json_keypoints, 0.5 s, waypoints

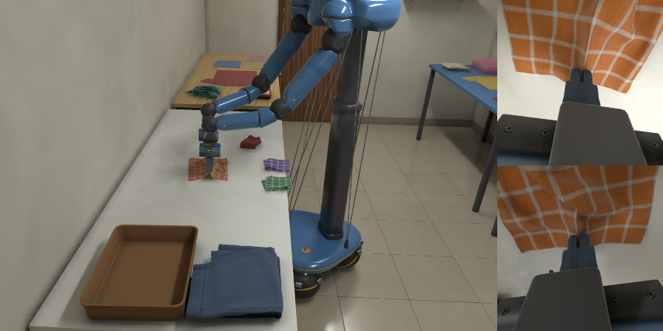R 598 -9 46, 3 0 -100, 100 -8 3, 2. L 614 170 47, 4 -1 -100, -99 15 -4, 2. Base. Camera 825 1898 950, -20 -87 -45, -98 21 2
{"right": {"points": [593.8, -8.5, 165.5, 587.0, -8.1, 45.2, 608.9, -9.7, 46.0]}, "left": {"points": [609.7, 170.3, 166.4, 603.6, 171.2, 46.1, 625.3, 167.8, 47.0]}, "base": [0.0, 0.0, 0.000]}

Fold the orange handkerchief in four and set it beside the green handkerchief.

{"right": {"points": [578.0, -29.4, 220.3, 579.7, -30.2, 99.9, 599.1, -34.6, 101.9]}, "left": {"points": [620.8, 150.5, 221.3, 622.8, 149.6, 100.9, 642.4, 145.2, 103.0]}}
